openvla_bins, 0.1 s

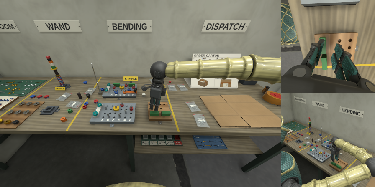R 87 72 648, -1 79 61, 34 -58 75, 32. Base. Head 7 37. Camera 1321, 0 -80 -60

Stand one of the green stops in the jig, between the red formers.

141 131 127 127 116 118 73 128 128 128 128 128
